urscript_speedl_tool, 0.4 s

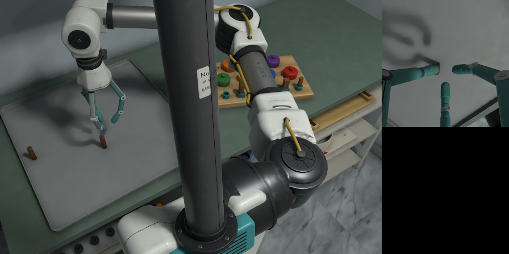R -238 731 687, 1 100 0, 80 -1 -60, 25, tips 0 -19 200, 16 10 200, -16 9 200. Base. Camera 836, 0 74 67, 100 0 0

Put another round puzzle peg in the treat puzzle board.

speedl(in_tool([-0.020, -0.009, 0.041, 0.00, 0.00, 0.00]), a=5)
rq_move(218)
set_thumb([0.000, 0.000, 0.000])
set_index([0.000, 0.000, 0.000])
set_middle([0.000, 0.000, 0.000])
set_base([0.000, 0.000, 0.000])
